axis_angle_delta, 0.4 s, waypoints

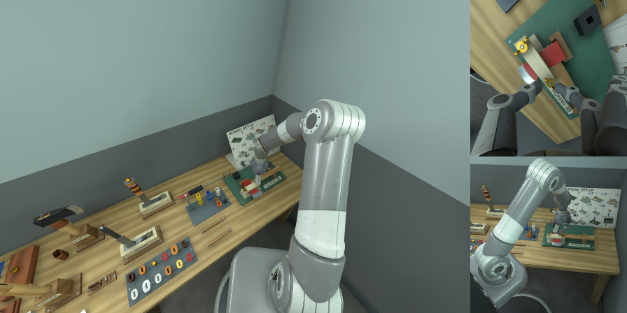R 582 90 130, 0 0 -100, 100 2 0, 23, tips 0 -24 176, 30 119 162, 0 22 178, -30 123 158. Base. Camera 19 165 916, 68 7 -73, 10 -99 0

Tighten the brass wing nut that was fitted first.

position: -1.6 2.0 0.0; rotation: 0.00 0.00 1.00 29.9; gripper: 2.3; thumb: 0.0 0.0 0.0; index: 0.0 0.5 -0.4; middle: 0.0 -0.1 0.0; ring: 0.0 0.2 -0.1
base: 0.0 0.0 0.0
